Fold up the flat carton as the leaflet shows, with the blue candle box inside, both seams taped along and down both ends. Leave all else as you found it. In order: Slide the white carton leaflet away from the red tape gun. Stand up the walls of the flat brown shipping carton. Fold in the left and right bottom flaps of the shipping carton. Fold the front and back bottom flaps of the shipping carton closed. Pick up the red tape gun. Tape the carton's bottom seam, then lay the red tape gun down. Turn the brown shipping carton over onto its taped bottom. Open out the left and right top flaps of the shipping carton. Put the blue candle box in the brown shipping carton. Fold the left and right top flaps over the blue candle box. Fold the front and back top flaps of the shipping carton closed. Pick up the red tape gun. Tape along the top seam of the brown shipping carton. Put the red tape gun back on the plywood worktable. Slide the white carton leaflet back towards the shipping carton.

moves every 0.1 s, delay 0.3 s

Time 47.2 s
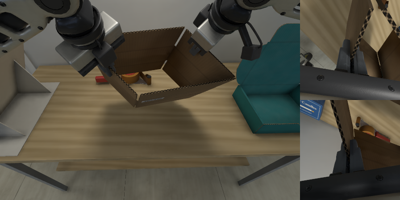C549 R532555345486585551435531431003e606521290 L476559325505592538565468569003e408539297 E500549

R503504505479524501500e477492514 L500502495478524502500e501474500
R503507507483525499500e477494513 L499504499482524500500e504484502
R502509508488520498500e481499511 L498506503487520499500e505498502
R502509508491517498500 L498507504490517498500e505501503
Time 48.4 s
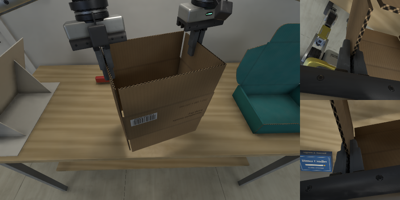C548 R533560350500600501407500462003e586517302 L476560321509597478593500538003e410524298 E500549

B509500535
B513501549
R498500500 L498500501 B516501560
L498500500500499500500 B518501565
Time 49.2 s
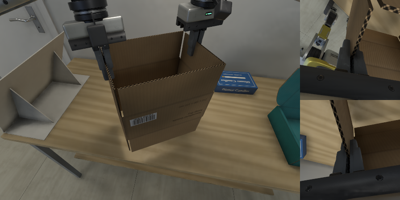C549 R532560350500600500407500462003e587517298 L475560321509597478592500538003e412524299 E500549

B507500527
R502499499 L502499500 B502500511
R503500499
hold
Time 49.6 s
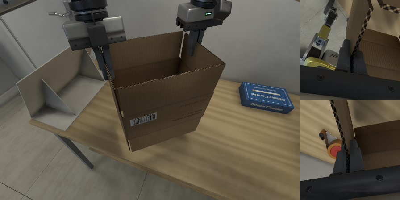C549 R532560350500600500407500462003e585517302 L475560321510597478592500538003e410524298 E500549

hold
hold
hold
hold
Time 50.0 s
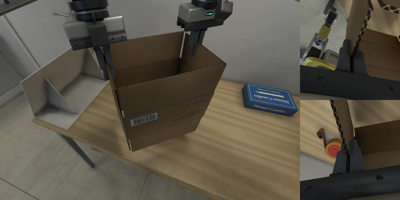C548 R533560350500600500407500462003e585517302 L476560321509597478592500538003e410524298 E500549

R495505515500493500500 L503505501500492500500
R491511529500486500500 L507511502500485500500
R490518531500484500500 L509518502500484500500
R492524527500486500500 L511523501501485500500
R494530519500489500500 L510529500501489500500
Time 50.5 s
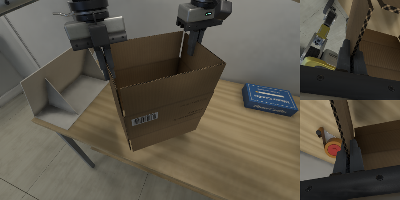C548 R532561352500600500409500458003e583517303 L476561322510597478590500543003e410524298 E500549

R496532512500493499500 L506532500501493500500
R498527506 L503526500
R500518501 L500517500
R500509499 L500508500
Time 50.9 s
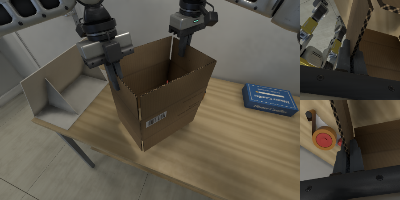C549 R528571364499600500420500440003e572523307 L480571322515597481579500561003e410529298 E500549

hold
L500500500500499500500
hold
R501501500500500500537 L500500501500500500537
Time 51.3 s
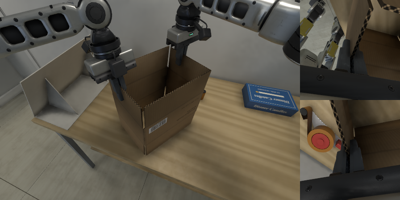C549 R528580365500600501422500438003e571527307 L481580322515597482578500563003e409534298 E500549

hold
L500500500
hold
R499499499 L500499500
R496494495499500501500 L504494504506500503500e505491503
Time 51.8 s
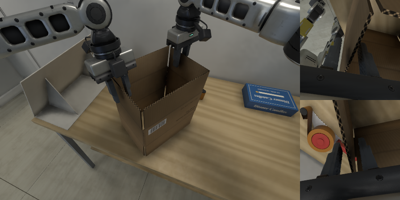C549 R528580365500600501422500438040e571527307 L481580322515597482578500563040e410534298 E500549

R493488491498501503500 L508489509512500506500e509483506
R493486489498501503500 L510487510514501507500
R492488487497501503500 L510488511514501506500
R489493482495501506500e507497499 L514493514512500499500
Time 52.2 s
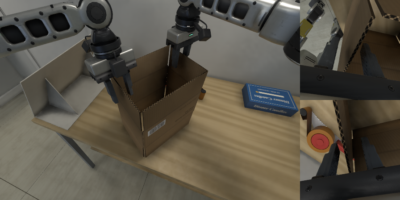C549 R527579364499600500422500438040e571527307 L482579323514598485578499563040e410533298 E500549

R486499477493500510500 L519499516510500492500
R483507477492500511500 L522507515509500489500
R480514481491499512494 L523514513509500489494
R482521487490499512500 L521521507509500488500
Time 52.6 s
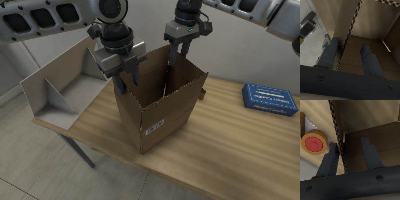C549 R524574359495600496421494439040e574525306 L486574327506600503579493561040e415527301 E500549

R486526493490500512489 L519525499509500487486
R491531501494500508500 L514529490505500492500
R496532508498499503490 L510531483501500497490
R502533511 L503533482e498514497
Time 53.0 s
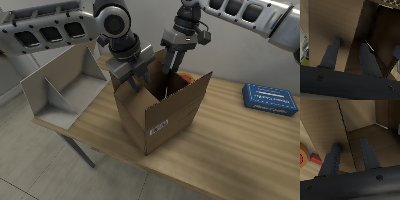C548 R517579351477596483424471442035e577531306 L496579333523596519575471559035e415532301 E500549

R506528510 L498529484
R509501503 L497507490
R510471496e516485498 L498482494
R510454491e519477497 L499467498
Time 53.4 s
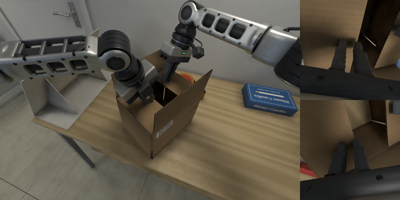C548 R514591352470592477427462443013e572539307 L500591329530592525573461557014e413540300 E500549

R509451489e517476497 L499465499
R508452490 L500465500
R508455491 L500467500
R505472494 L500480500
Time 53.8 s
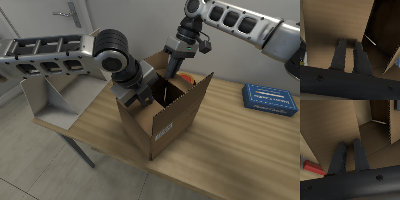C548 R518582351470593478427463443015e578534306 L499586326530593523573462557015e412537299 E500549

L500494500
hold
hold
hold
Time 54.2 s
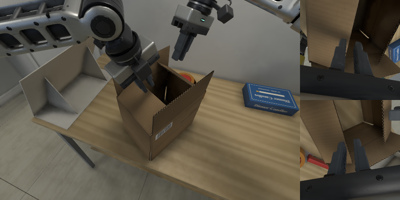C548 R521563347470593478427463443015e582525304 L499572326530593523573462557015e413530300 E500549

R500500500
hold
L501500500
hold
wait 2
